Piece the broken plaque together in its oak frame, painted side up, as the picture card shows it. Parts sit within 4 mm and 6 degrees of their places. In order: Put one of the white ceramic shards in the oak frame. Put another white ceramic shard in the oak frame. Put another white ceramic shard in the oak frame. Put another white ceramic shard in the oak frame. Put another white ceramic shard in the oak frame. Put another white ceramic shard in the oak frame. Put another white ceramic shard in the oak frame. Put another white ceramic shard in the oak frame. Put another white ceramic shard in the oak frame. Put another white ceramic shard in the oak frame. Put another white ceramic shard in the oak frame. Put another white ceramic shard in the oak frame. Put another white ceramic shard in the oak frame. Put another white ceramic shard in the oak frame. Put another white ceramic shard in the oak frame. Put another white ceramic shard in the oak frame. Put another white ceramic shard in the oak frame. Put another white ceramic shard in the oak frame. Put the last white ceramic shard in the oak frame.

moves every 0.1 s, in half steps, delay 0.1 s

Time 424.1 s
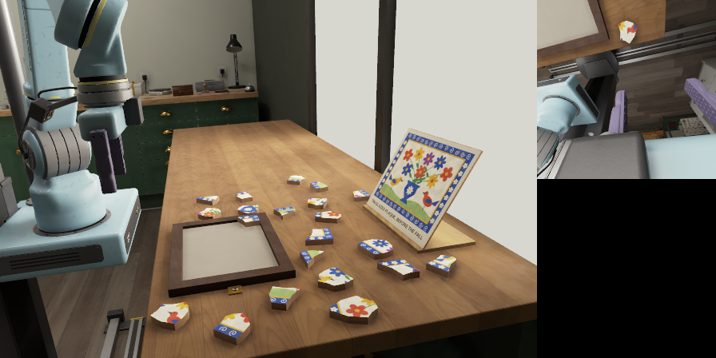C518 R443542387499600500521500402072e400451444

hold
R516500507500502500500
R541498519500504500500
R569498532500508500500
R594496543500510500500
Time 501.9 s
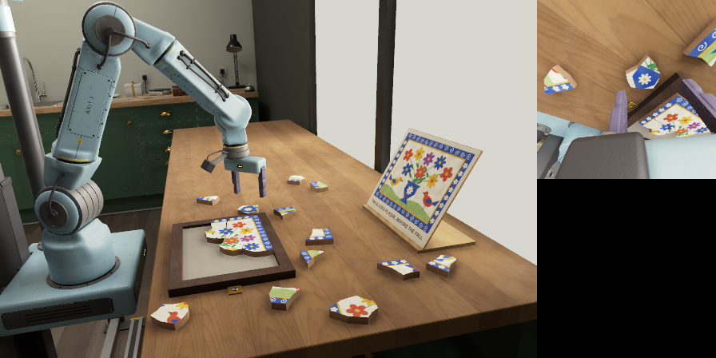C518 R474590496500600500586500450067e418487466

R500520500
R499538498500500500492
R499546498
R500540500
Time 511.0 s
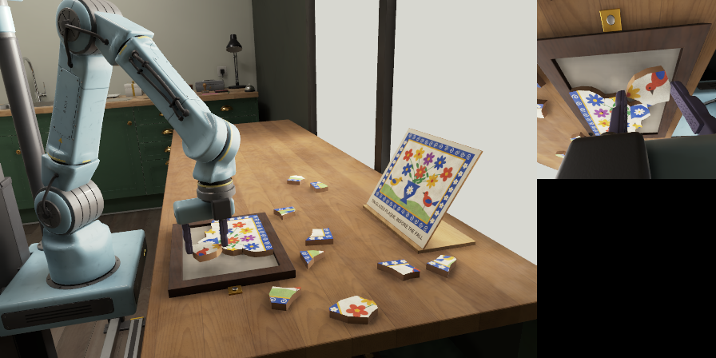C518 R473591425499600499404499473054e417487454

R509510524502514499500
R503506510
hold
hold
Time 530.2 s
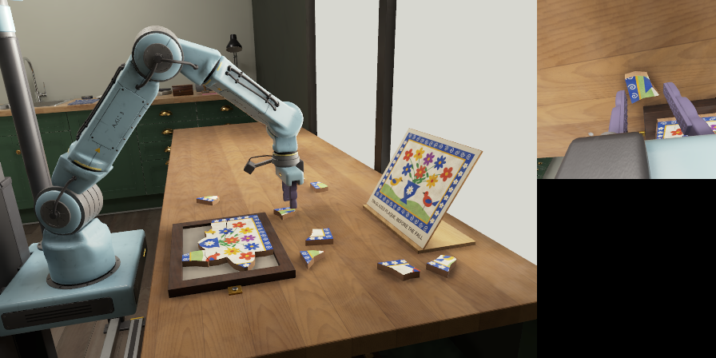C518 R505597491499600499526499403042e441501466

R500514500502500499460
R498504501502500499460
R500500500500500500464
hold
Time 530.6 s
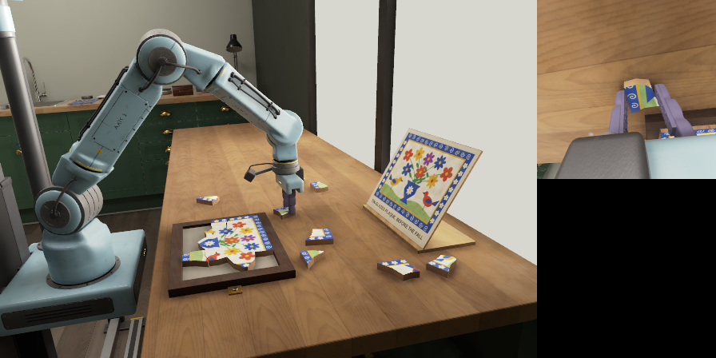C518 R505601491500600500526500403035e443502466

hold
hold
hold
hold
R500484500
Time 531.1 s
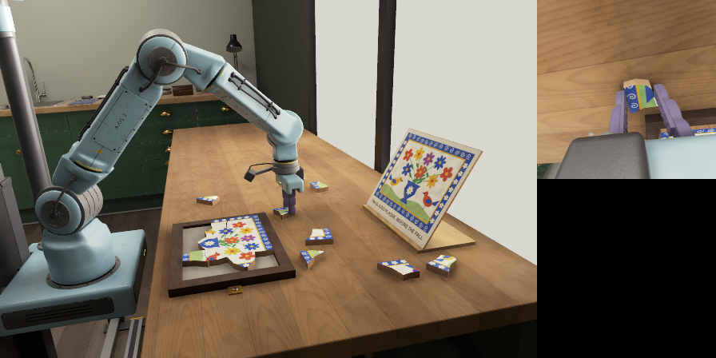C518 R505601491500600499526499403035e443502466

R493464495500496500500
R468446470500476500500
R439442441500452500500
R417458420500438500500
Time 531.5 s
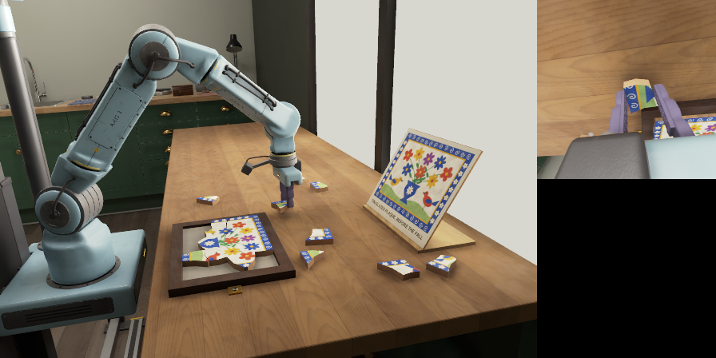C518 R502594489500600499533499406035e438498465

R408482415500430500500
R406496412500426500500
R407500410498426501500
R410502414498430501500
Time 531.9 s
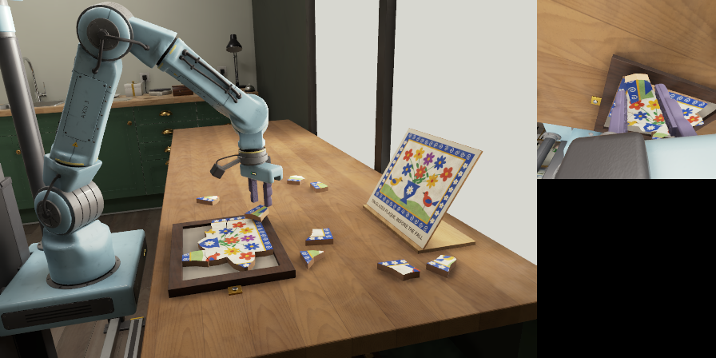C518 R484589471501600500574500433035e419488455

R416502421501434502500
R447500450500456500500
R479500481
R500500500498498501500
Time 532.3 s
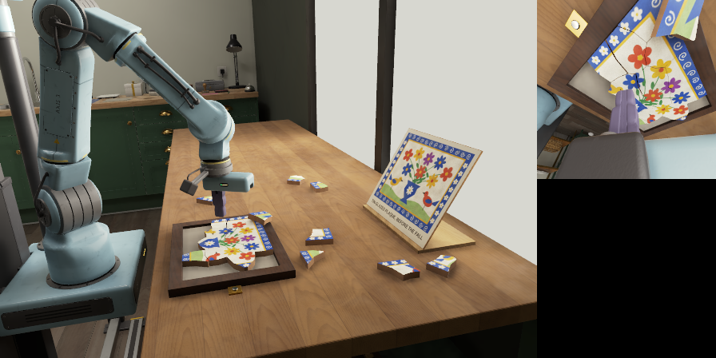C518 R467589455501600501596500472000e405483452

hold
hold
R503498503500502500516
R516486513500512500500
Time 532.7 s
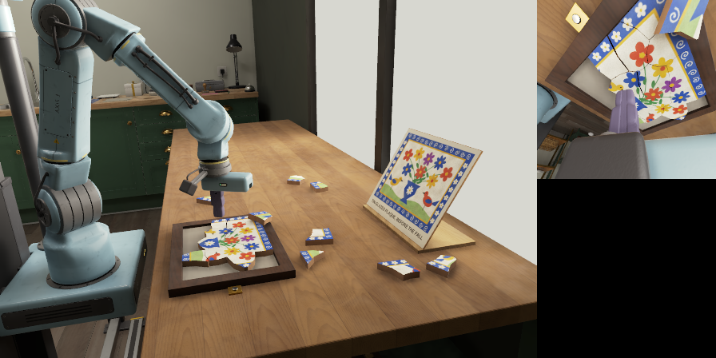C518 R467589455500600500596500473000e405483453

R534474526500524500532
R561478546500542500500
R577486561500556500525
R579494562501556502500
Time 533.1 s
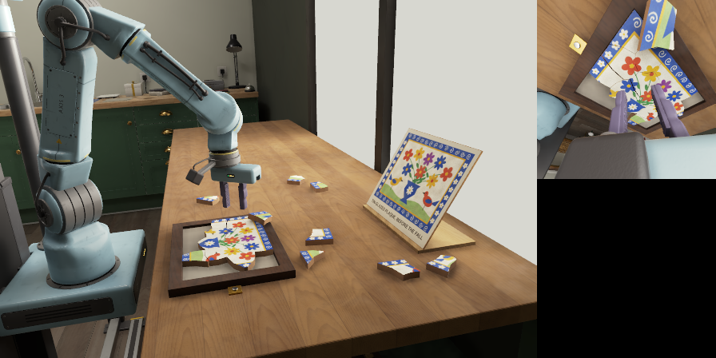C518 R474585461500600500590500456033e408484454

R566496552500546500500
R545498536500532500500
R525496521500518500500
R510496510500508500500
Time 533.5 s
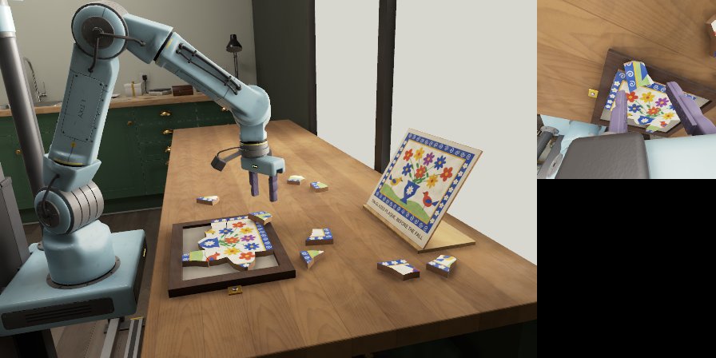C518 R488584472499600500569500427050e421489456

hold
hold
hold
R502512499497500513500
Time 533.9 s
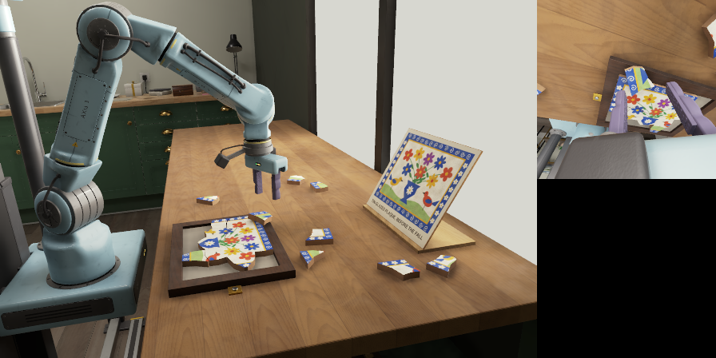C518 R489583473499600500567500426050e422489456

R502522499494498525500
R503528500494498531500
R499524498494498528493
R497526500497498518500
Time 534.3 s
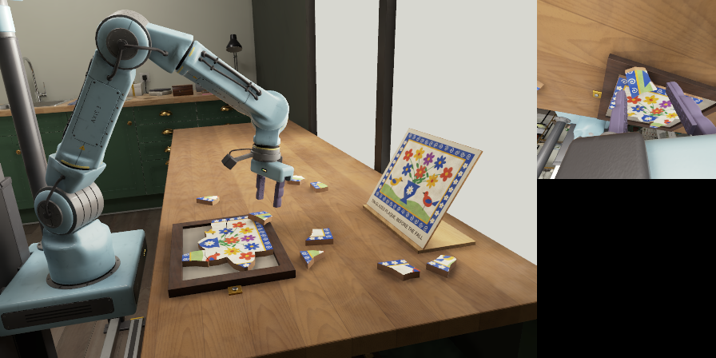C518 R489588473482598496567509426049e430493456

R496528498498500507500
R493526498
R493524498
R494518499
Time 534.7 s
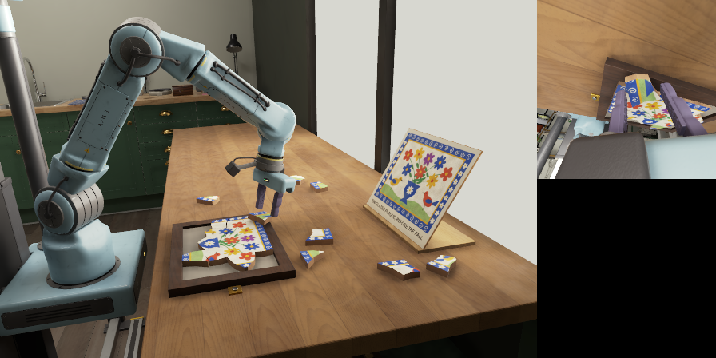C518 R488594473476597494567512426043e436497456

R497512500500500500490
hold
hold
R500500500500500500493
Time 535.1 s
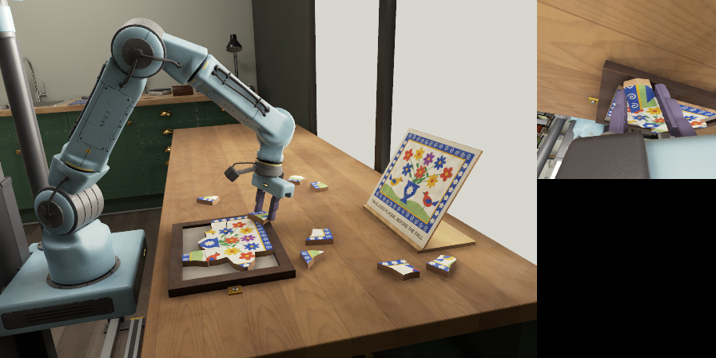C518 R488596473476597494567512426036e436498456

hold
hold
R500500500500500500505
hold
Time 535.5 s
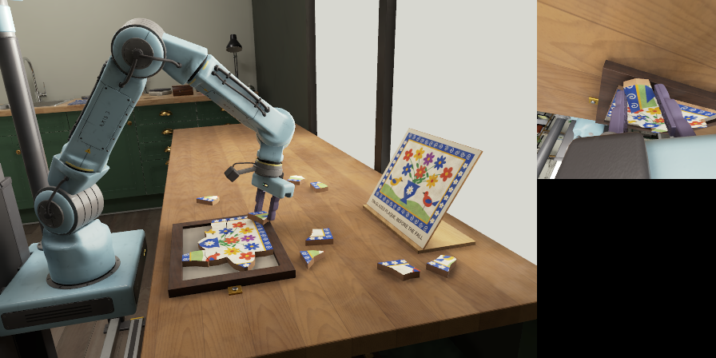C518 R488596473476597494567512426035e436498456

hold
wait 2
R500482500
R496466495502496499500
R475466466504476492500
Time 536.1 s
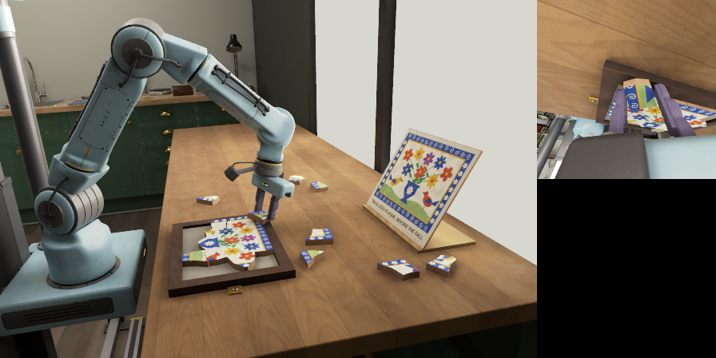C518 R488595472476597494567512426035e436497456

R450478435504454486500
R434486422507444484500
R428494424509440485500
R423500431508442488500
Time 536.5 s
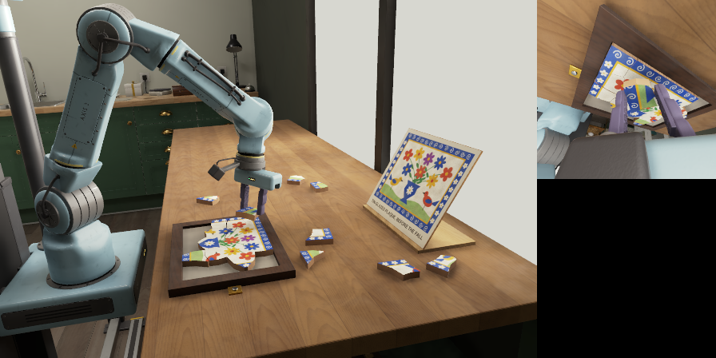C518 R479589461487599493586508449035e421489452

R420502436510442490500
R417504439509442492500
R422508445508446494500
R429514450506452498500
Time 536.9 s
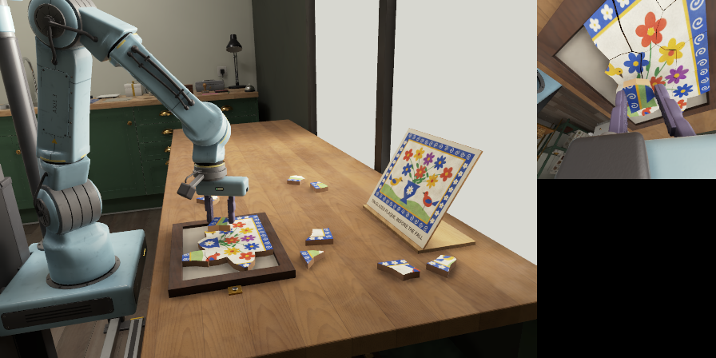C518 R462589447497600497599502490035e402483452

R442518460504464499500
R463518473503476500500
R479512486500486500500
R492508493
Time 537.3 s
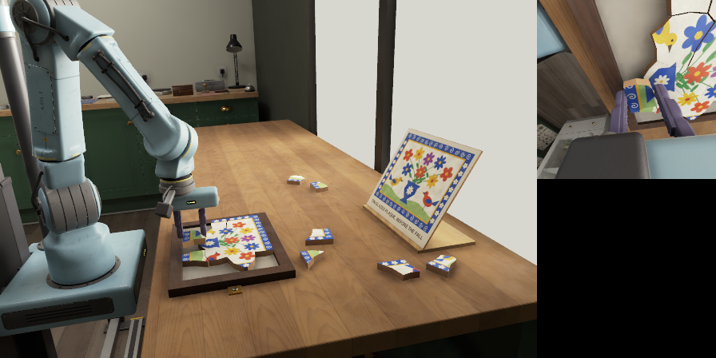C518 R449593438500600501598500518035e395481453

hold
R500500500500500500500
hold
hold
R500502500
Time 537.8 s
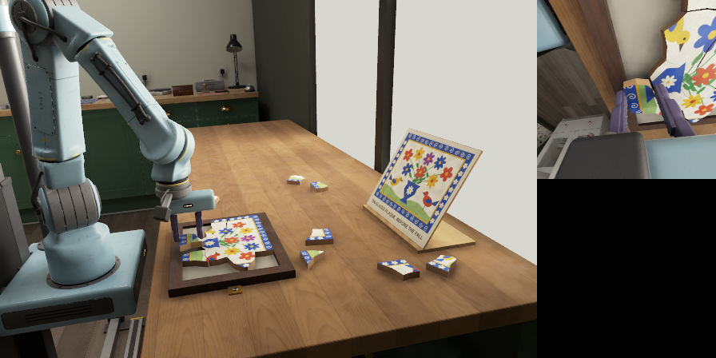C518 R448594438499600500598500521035e395481452

R502506499
R502512499
R500514500
R500510500
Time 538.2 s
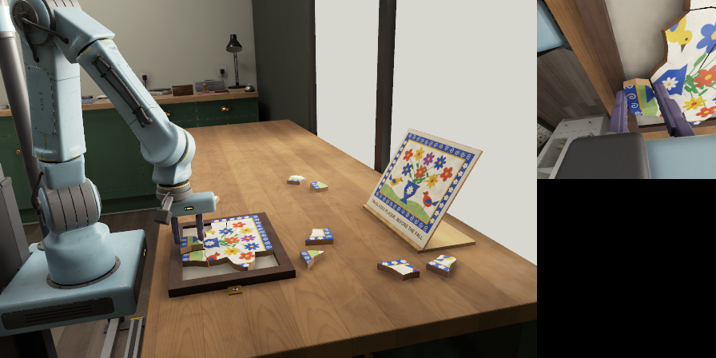C518 R448595437499600500598501521035e396482451

R502504499
R504500499
R504500499e500502490
R503502500
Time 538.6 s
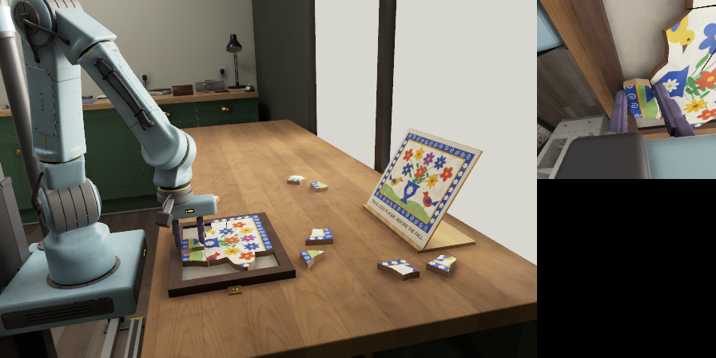C518 R448596437499600500598500521035e397482450

R502504499
R500502500
R497502500500500500510
R497500500500500500506
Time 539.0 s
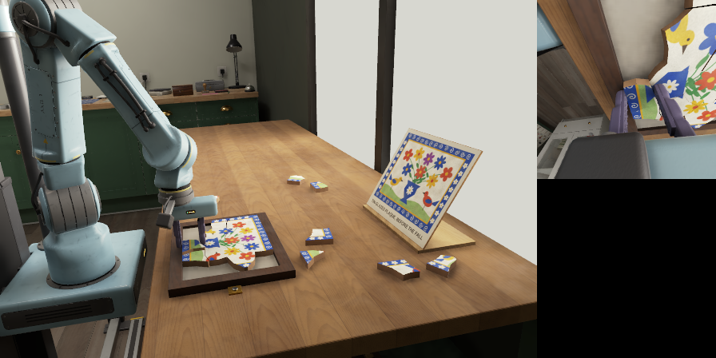C518 R448597437499600500598501521036e398482448

R500500500
hold
hold
hold
R500486500
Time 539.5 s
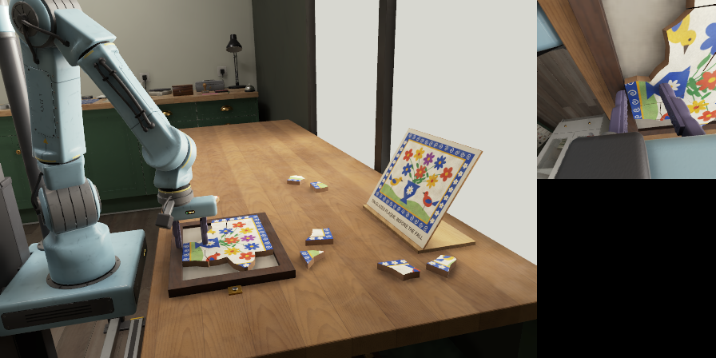C518 R448597437499600500598501521042e398482448

R503472507500500500507
R521464542500506500500
R543464581500512500514
R553476604500512500500
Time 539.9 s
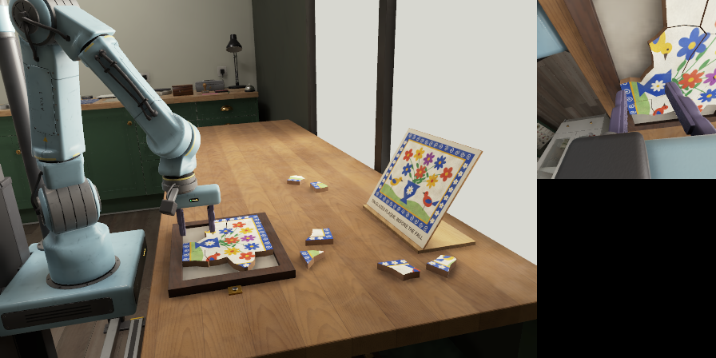C518 R452591443500600500598500518051e395481453

R555490607500514500507
R558498610500514500500
R558500610500514500500
R555500610502514499500
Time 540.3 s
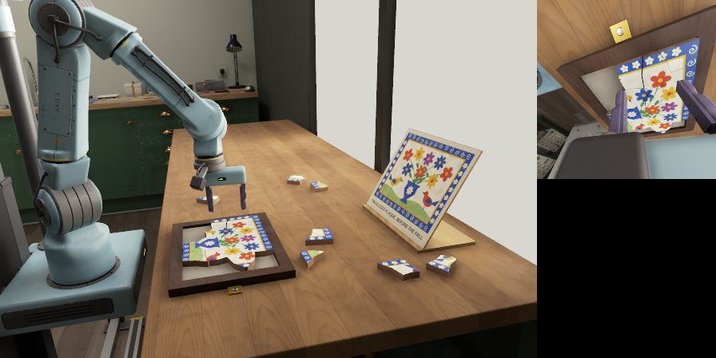C518 R464589467499600500600501508062e402482455

R557500608502514499500
R557500608500516500500
R558500610500516500500
R555500610502514499500
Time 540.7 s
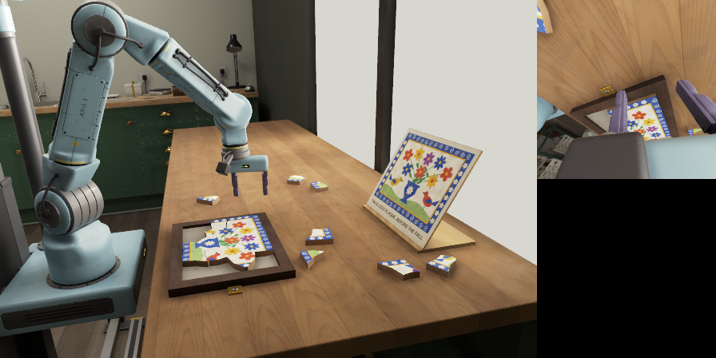C518 R478589493499600499600501496062e421489460

R555498610502514499500
R555500607500514500500
R558500610500514500500
R557500608500514500500
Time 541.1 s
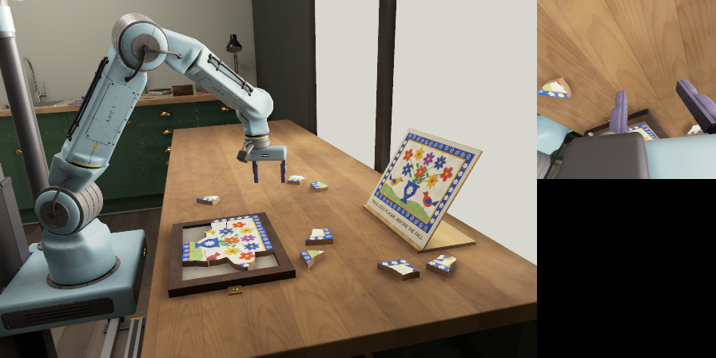C518 R489589514499600499599501486062e432494468

R557500608502514499500
R556502611502514499500
R553502604500514500500
R547506593500512500500
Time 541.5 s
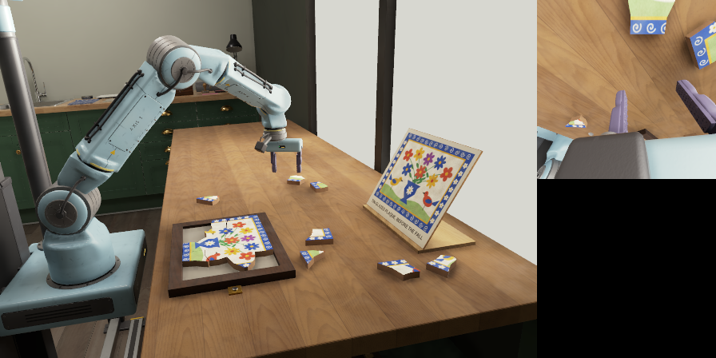C518 R501589537499600500597501476062e445506482

R540510578502510499500
R526508548502506499500
R515506529500504500500
hold
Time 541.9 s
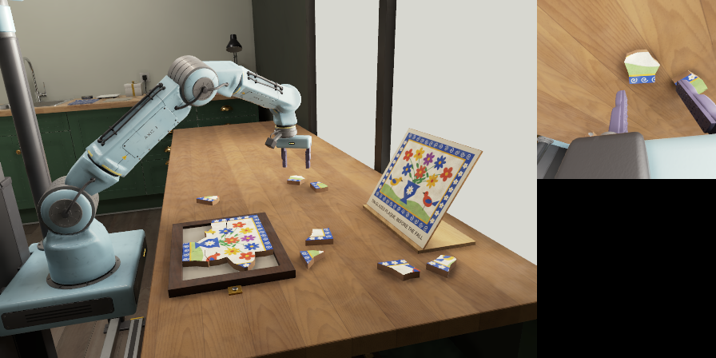C518 R508591552499600500595501470062e452517495

R503500503
hold
hold
R500520500
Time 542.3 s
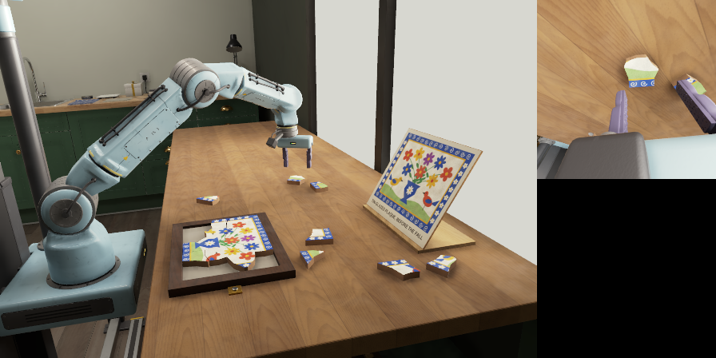C518 R509591553499600499595501469062e453518497

R503538500500502500493
R503546500
R500540500
R500528500
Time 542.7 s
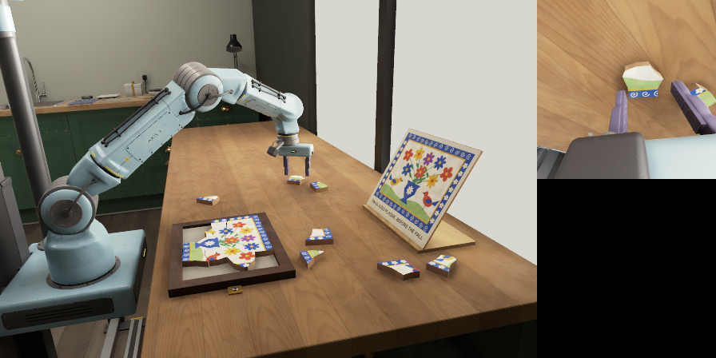C518 R509599553499600499595501468055e454521497

R500516500500500500491
hold
hold
R500500500502500499493
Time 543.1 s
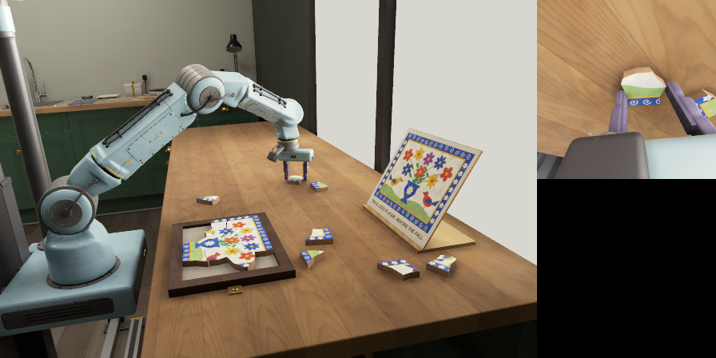C518 R509601553499600499595501468049e455522498

hold
hold
hold
hold
R500482500e501498494
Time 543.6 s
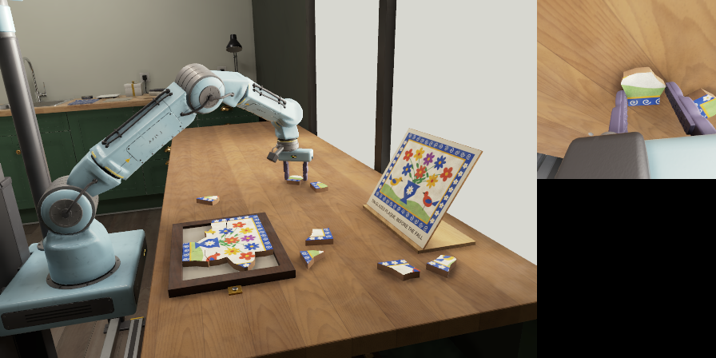C518 R509601553500600500595500468049e455522497

R496464495
R478446464500508500500
R458442429500518500500
R445454403500526500500
